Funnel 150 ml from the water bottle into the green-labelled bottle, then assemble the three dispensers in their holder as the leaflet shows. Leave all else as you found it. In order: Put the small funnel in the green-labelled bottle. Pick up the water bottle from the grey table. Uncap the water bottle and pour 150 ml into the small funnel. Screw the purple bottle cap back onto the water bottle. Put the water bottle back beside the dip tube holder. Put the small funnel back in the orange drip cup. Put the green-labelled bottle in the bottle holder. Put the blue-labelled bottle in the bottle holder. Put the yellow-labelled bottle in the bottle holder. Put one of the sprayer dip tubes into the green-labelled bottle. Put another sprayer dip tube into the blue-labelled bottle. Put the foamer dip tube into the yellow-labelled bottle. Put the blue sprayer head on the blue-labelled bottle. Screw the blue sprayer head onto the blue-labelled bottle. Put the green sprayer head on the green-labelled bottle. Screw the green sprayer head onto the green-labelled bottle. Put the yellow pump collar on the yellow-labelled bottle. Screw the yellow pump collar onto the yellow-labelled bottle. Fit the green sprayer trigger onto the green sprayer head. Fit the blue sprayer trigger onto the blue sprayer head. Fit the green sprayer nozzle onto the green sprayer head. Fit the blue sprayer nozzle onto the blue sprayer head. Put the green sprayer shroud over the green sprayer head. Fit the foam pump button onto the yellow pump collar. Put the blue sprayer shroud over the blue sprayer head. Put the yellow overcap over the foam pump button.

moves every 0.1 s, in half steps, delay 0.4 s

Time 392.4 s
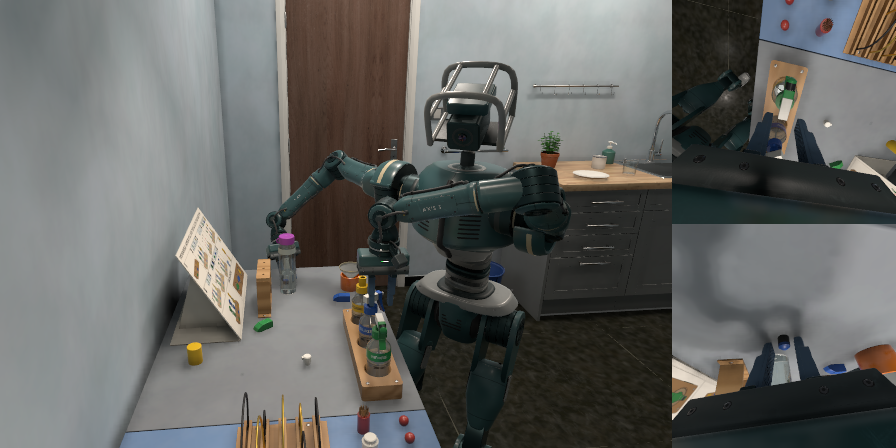C519 R459685631525582449590500544028e501590668 L525633496499600500400499491031e593559470

R500490500
R500480500
R502468501
R502462501
R500472500
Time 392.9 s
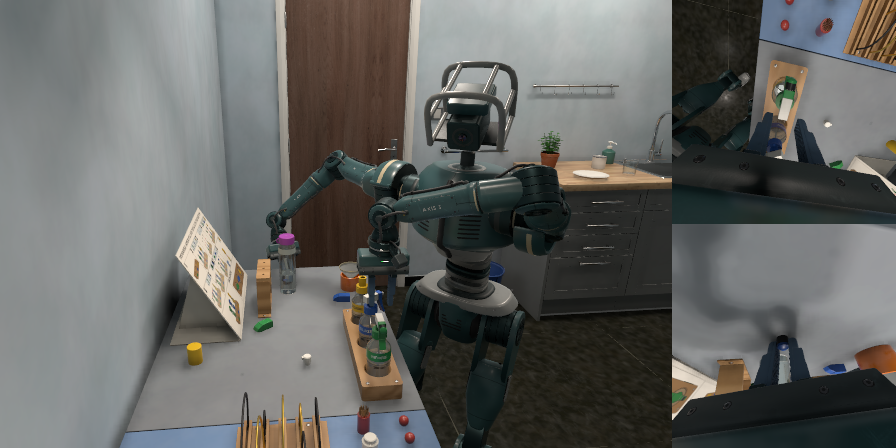C519 R459685631525582449590500544014e501590668 L525633496499600500400499491031e593559470

Re505504503
hold
hold
R522470514497480508500 L498498506498532499504
R542436528492458516500 L497496512498564499500
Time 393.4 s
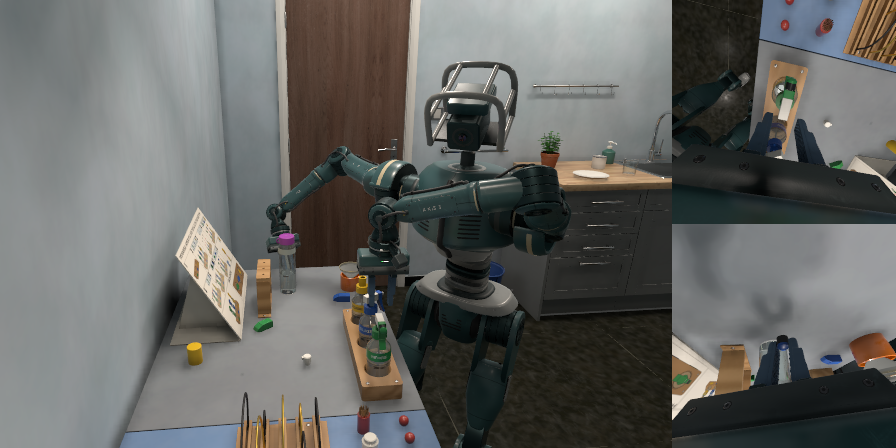C519 R459677631525582449590500544014e504587669 L525633496499600500400499491031e593559470

R556412528488444521500 L498494518500576500500e494512498
R559406515486436522500 L497492519499578502500e494508501
R558408495483430522500 L496492521499578502500e493510500
R553414478481430521500 L494492523500578500500e491512499
R547422459480430520500 L494492523500578500500e488512499
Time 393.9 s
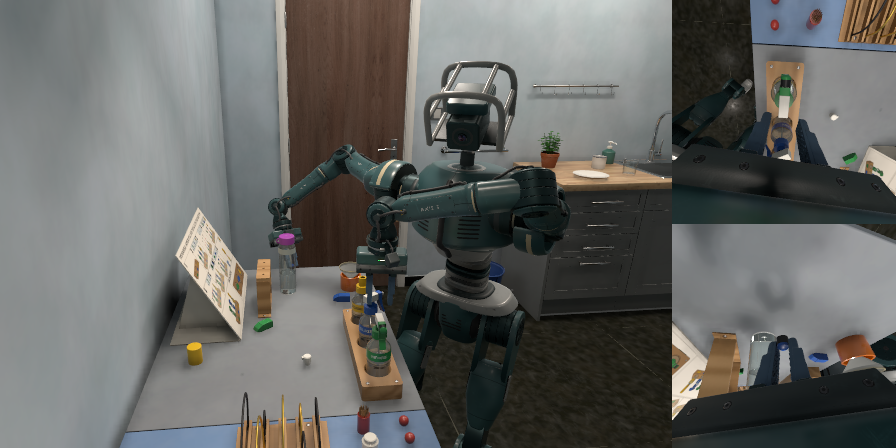C519 R463671634528582451582507557014e510585672 L524633497500600500401500514035e592560470

R541428446479430517500 L496494521500578500500e487512501
R536438435476430515500 L496494521500576500500
R531446427473432516500 L496492521500576500500
R527454420471432514500e462528496 L496492521499578502500
R523462415472432513500e445530490 L496494521499578502500
